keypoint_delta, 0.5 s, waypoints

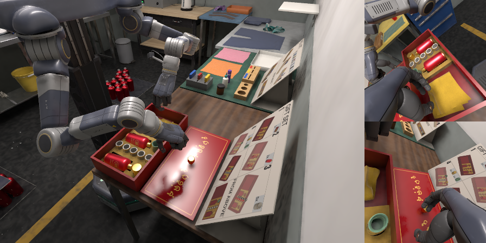R -39 529 455, -1 100 1, 93 0 37, 46, tips 15 16 124, 23 78 125, 7 77 125, -10 40 66, -21 39 59. L -84 491 666, 6 99 10, 45 -11 88, 22, tips 15 -28 124, 24 -65 125, 7 -65 125, -10 -40 66, -22 -39 59. Base. Camera 631, 0 66 75, 100 0 0

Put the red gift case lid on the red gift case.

R571522498498500499507500501t500500500i500500500m500500500l499500500 L579492598490504487490498477t500500500i500500500m500500500l500500500 B500500500
